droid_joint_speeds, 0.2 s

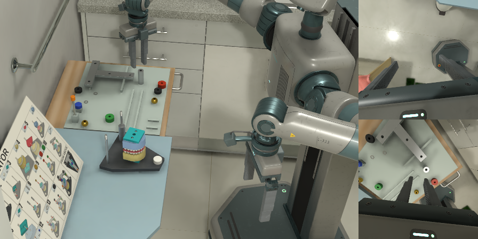R joints 102 59 -94 114 -82 92 -59, 540 -335 111, 1 0 -100, -92 -40 -1, 34. L joints 18 114 1 123 120 -93 30, 355 486 254, 0 0 -100, 0 -100 0, 128. Torso joints 607. Base. Camera 757 1380 1319, -16 -74 -65, -98 19 3

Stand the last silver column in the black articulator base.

[-0.16, 0.21, -0.05, 0.03, -0.15, -0.09, -0.22, 0.74, -0.01, 0.00, 0.00, 0.00, 0.00, 0.00, 0.00, 0.00, 0.000, 0.000, 0.000, 0.00]
